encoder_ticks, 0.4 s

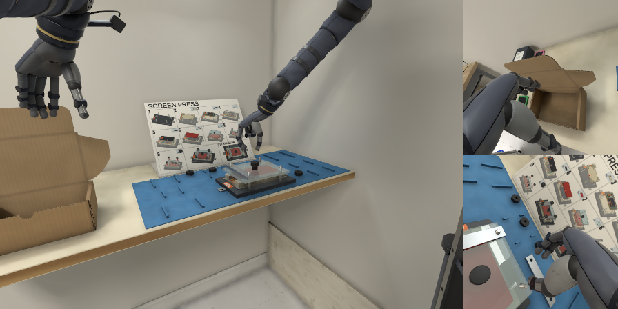R joints 4 76 -56 101 2 -27 81, 377 -443 103, -2 -5 -100, 100 -6 -2, 38, tips 15 20 124, 24 73 125, 6 73 125, -10 41 66, -21 39 59. L joints 42 12 -52 89 11 -83 50, 595 30 267, 0 0 -100, -100 0 0, 96, tips 15 12 123, 21 -106 124, 4 -106 125, -13 -107 122, -28 -104 102. Torso joints 945. Camera 82 308 301, 43 -86 -27, -90 -44 -3
2095,2911,1410,3194,2071,1738,2974,38,15,20,124,24,73,125,6,73,125,-10,41,66,-21,39,59,2527,2184,1460,3062,2178,1103,2621,96,15,12,123,21,-106,124,4,-106,125,-13,-107,122,-28,-104,102,945

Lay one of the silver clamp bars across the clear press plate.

2073,2858,1469,3130,2108,1574,3122,38,15,20,125,24,73,125,6,74,125,-10,41,66,-21,39,59,2527,2183,1460,3061,2178,1103,2621,96,15,12,123,21,-106,124,4,-106,125,-13,-107,122,-28,-104,102,945
